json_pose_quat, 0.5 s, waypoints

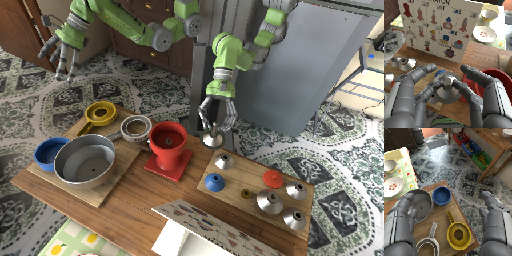R 463 -568 360, 51 -49 -71, -70 -72 0, 126, tips 18 -74 147, 18 74 147, -18 74 147, -18 -74 147. L 577 -24 270, 70 -4 -72, -6 -100 0, 46, tips 18 31 147, 18 -31 147, -18 -15 148, -18 14 148. Base. Camera 1051 -93 807, -65 -1 -76, -8 100 5
{"right": {"position": [0.463, -0.568, 0.360], "rotation": [0.143, 0.856, -0.347, 0.356], "gripper": 0.126, "thumb": [0.018, -0.074, 0.147], "index": [0.018, 0.074, 0.147], "middle": [-0.018, 0.074, 0.147], "ring": [-0.018, -0.074, 0.147]}, "left": {"position": [0.577, -0.024, 0.270], "rotation": [0.011, 0.926, -0.031, 0.376], "gripper": 0.046, "thumb": [0.018, 0.031, 0.147], "index": [0.018, -0.031, 0.147], "middle": [-0.018, -0.015, 0.148], "ring": [-0.018, 0.014, 0.148]}, "base": [0.000, 0.000, 0.000]}

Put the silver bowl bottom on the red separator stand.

{"left": {"position": [0.568, -0.165, 0.285], "rotation": [0.032, 0.924, -0.075, 0.375], "middle": [-0.018, -0.002, 0.143], "ring": [-0.018, 0.002, 0.143]}}
